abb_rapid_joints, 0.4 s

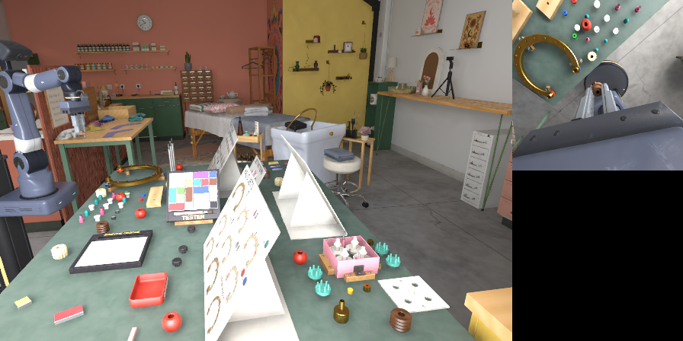R joints 20 8 73 0 99 -3, 398 -123 311, -1 -1 -100, -29 -96 1, 17. Torso joints 411. Base. Camera 1164 -1449 547, -2 95 -31, 100 1 -3
MoveAbsJ [19.9,8.4,72.5,-0.4,99.3,-2.8], vmax, fine, tool0;
g_MoveTo 16.7;
Set_torso [411.2];
Set_base [0.0,0.0,0.0];

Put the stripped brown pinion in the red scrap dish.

g_MoveTo 0.0;
Set_base [30.5,-112.3,1.4];
